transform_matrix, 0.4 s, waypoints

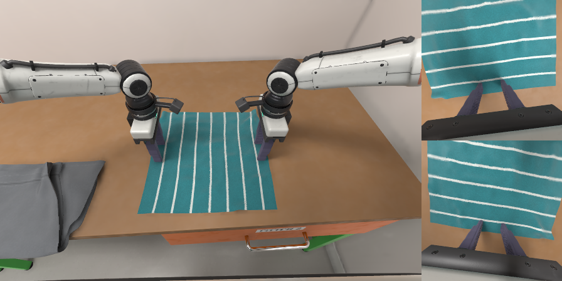R 492 -163 820, 0 0 -100, 100 -1 0, 52. L 494 153 820, 0 0 -100, -100 1 0, 52. Base. Head -1 53. Camera 144 -1 1323, 61 -1 -80, -2 -100 0
right matrix: 0.011 1.000 -0.004 0.492 1.000 -0.011 0.001 -0.163 0.001 -0.004 -1.000 0.820; gripper: 0.052
left matrix: -0.008 -1.000 0.004 0.494 -1.000 0.008 0.002 0.153 -0.002 -0.004 -1.000 0.820; gripper: 0.052
base: 0.000 0.000 0.000
head: -0.019 0.920

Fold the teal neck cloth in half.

right matrix: 0.009 1.000 -0.004 0.492 1.000 -0.009 -0.001 -0.163 -0.001 -0.004 -1.000 0.814
left matrix: -0.008 -1.000 0.004 0.493 -1.000 0.008 0.002 0.153 -0.002 -0.004 -1.000 0.812
